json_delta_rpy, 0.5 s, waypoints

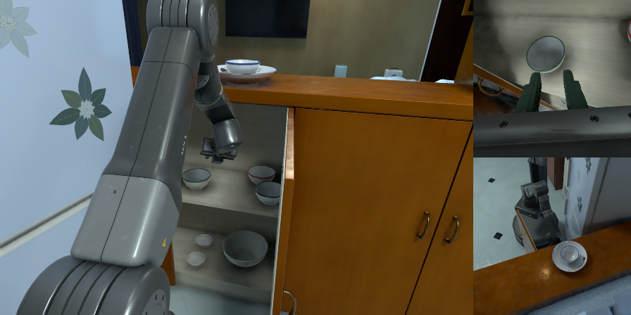R 482 594 207, 15 78 -61, 90 -36 -23, 28. Camera 72 -262 634, 46 78 -41, 86 -50 1

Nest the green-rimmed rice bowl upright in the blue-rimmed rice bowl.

{"arm": {"position": {"x": 48.9, "y": 117.3, "z": -119.7}, "rotation": {"roll": 2.2, "pitch": -1.6, "yaw": 1.1}}}
